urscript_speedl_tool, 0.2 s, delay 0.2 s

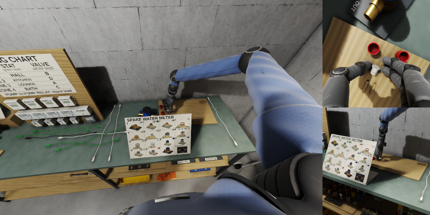R 50 792 723, -16 99 -1, -40 -5 92, 28, tips 0 -26 176, 15 24 178, -15 25 178. Base. Head -16 46. Camera 825, 0 72 69, 100 0 0

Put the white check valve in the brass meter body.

speedl(in_tool([0.000, 0.000, 0.000, 0.00, 0.00, 0.00]), a=5)
rq_move(224)
set_thumb([0.000, 0.010, 0.002])
set_index([0.000, -0.013, 0.000])
set_middle([0.000, -0.017, 0.000])
set_base([0.000, 0.000, 0.00])
set_head([0.00, 0.00])
